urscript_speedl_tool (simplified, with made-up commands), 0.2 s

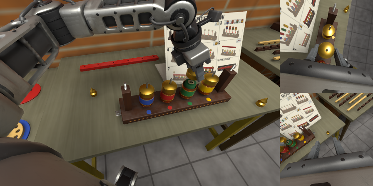R 455 150 140, 17 71 69, 97 0 -24, 43. L 182 253 316, 49 86 12, 24 0 -97, 50. Base. Head 22 49. Camera 1167, 0 75 66, 100 0 0

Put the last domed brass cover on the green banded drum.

right: speedl(in_tool([0.000, 0.000, 0.000, 0.00, 0.00, 0.00]), a=5)
right: rq_move(154)
left: speedl(in_tool([-0.038, -0.001, 0.064, 0.00, 0.00, 0.00]), a=5)
left: rq_move(147)
set_base([0.000, 0.000, 0.00])
set_head([0.00, 0.00])
